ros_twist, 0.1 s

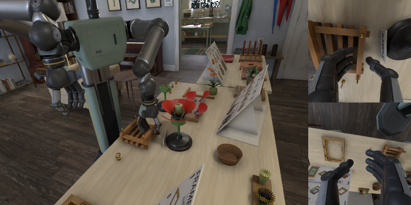R 525 -368 321, 1 0 -100, -59 81 0, 30, tips 0 -25 145, 23 23 147, 0 23 147, -23 23 147. L 549 -59 72, -5 -1 -100, 94 34 -5, 30, tips 0 25 145, 23 -23 147, 0 -23 147, -23 -23 146. Base. Camera 1126 -487 607, -68 55 -48, 66 75 -7

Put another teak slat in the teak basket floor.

right_twist: {linear: {x: 0.002, y: -0.003, z: -0.002}, angular: {x: 0.00, y: 0.00, z: 0.00}}
right_gripper: {position: 0.030}
right_thumb: {thumb_x: 0.000, thumb_y: 0.000, thumb_z: 0.000}
right_index: {index_x: 0.000, index_y: 0.000, index_z: 0.000}
right_middle: {middle_x: 0.000, middle_y: 0.000, middle_z: 0.000}
right_ring: {ring_x: 0.000, ring_y: 0.000, ring_z: 0.000}
left_twist: {linear: {x: -0.103, y: 0.024, z: 0.153}, angular: {x: 0.00, y: 0.00, z: 0.18}}
left_gripper: {position: 0.029}
left_thumb: {thumb_x: 0.000, thumb_y: 0.000, thumb_z: 0.000}
left_index: {index_x: 0.000, index_y: 0.011, index_z: -0.004}
left_middle: {middle_x: 0.000, middle_y: 0.016, middle_z: 0.000}
left_ring: {ring_x: 0.000, ring_y: 0.000, ring_z: 0.000}
cmd_vel: {linear: {x: 0.000, y: 0.000}, angular: {z: 0.00}}
